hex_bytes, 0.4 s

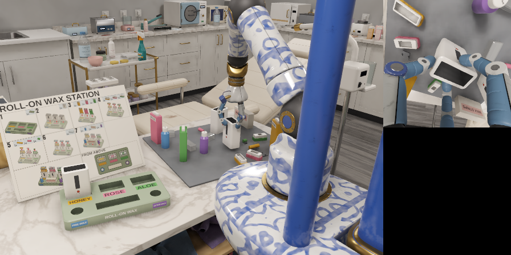R 166 502 1222, 0 100 -1, -39 1 92, 44, tips 0 -29 146, 27 15 146, -27 15 146. Base. Camera 622, 0 39 92, 100 -1 0

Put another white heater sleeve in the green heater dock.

7FD7FA7087FF80081CCB0800800800800800800800800800800800800
